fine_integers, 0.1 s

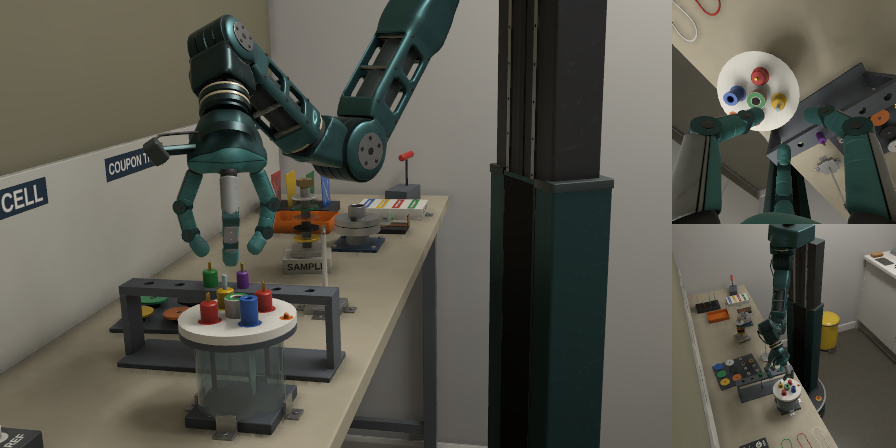R 466 304 190, 4 2 -100, -7 -100 -2, 54, tips 0 -35 152, 30 18 152, -31 18 152. Base. Camera 556 1211 423, -23 -95 -23, -97 25 -3
46557,30384,18997,-31205,1048,-617,5388,0,-3528,15190,3048,1760,15231,-3052,1762,15214,0,0,0

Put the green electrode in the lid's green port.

47243,25385,18344,-31075,3386,-387,5379,0,-3539,15188,3077,1741,15224,-3081,1743,15207,-6,0,-1
